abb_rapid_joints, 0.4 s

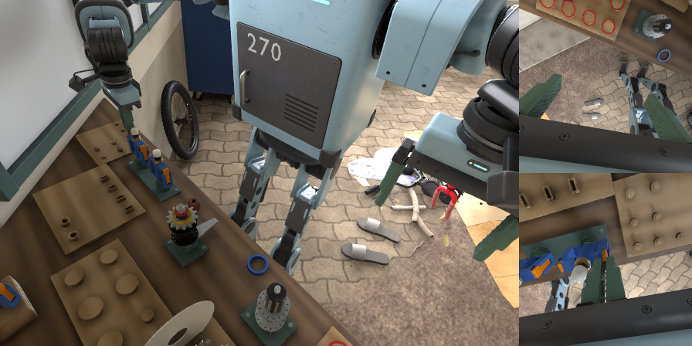R joints 63 70 -75 130 71 -85 69, 303 -309 946, 1 0 -100, -16 -99 0, 4. L joints -10 107 27 126 109 -87 42, 307 380 1150, 0 0 -100, 0 -100 0, 110. Torso joints 520. Base. Camera 626 336 1427, -60 -40 -69, -62 78 8
T_ROB_R: MoveAbsJ [63.2,70.4,-74.6,130.5,70.7,-84.8,68.8], vmax, fine, tool0;
T_ROB_R: g_MoveTo 4.0;
T_ROB_L: MoveAbsJ [-10.2,107.4,27.0,126.1,108.8,-87.5,42.3], vmax, fine, tool0;
T_ROB_L: g_MoveTo 110.0;
Set_torso [520.4];
Set_base [0.0,0.0,0.0];

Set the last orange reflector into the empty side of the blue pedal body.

T_ROB_R: MoveAbsJ [61.7,69.8,-75.5,129.4,68.7,-83.3,67.7], vmax, fine, tool0;
T_ROB_R: g_MoveTo 0.0;
T_ROB_L: MoveAbsJ [-10.3,107.3,26.9,126.0,108.7,-87.5,42.3], vmax, fine, tool0;
Set_base [0.1,-0.1,0.0];
